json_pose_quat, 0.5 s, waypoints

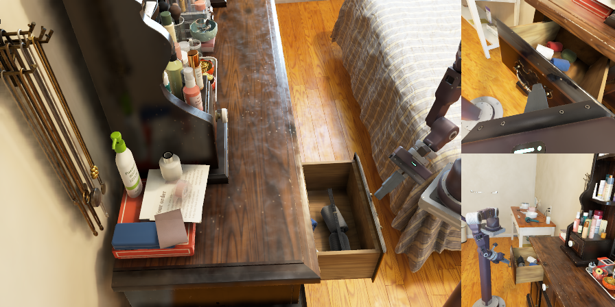R 314 -50 111, 24 74 -63, 89 9 44, 0. Camera 35 766 1146, 51 -46 -73, -71 -70 -7
{"arm": {"position": [0.314, -0.050, 0.111], "rotation": [0.138, -0.538, -0.726, -0.406], "gripper": 0.000}}

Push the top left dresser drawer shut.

{"arm": {"position": [0.350, -0.015, 0.111], "rotation": [0.139, -0.538, -0.727, -0.403]}}
